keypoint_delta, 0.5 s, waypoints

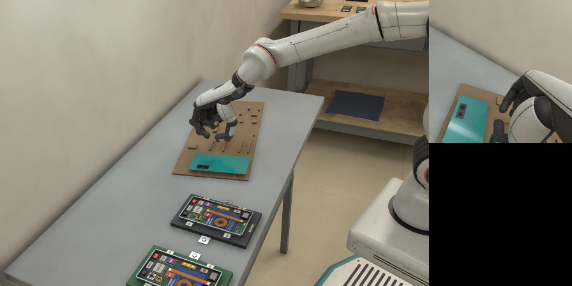R -39 649 952, -5 99 -9, -88 0 48, 6, tips 24 47 155, 25 87 157, 9 62 105, -14 57 93, -31 55 84. Base. Camera 706, -3 57 82, 100 5 0

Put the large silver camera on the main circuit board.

R530521699500500503500500503t500499500i500499500m500500500r500500500l501500500 B500500500
